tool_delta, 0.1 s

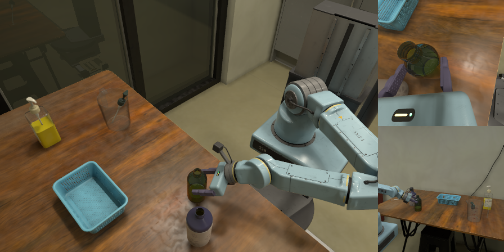R 50 769 554, -81 49 32, 37 0 93, 72. Base. Camera 863, 0 71 71, 100 0 0

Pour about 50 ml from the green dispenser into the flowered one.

R500501516500500500500 B500500500
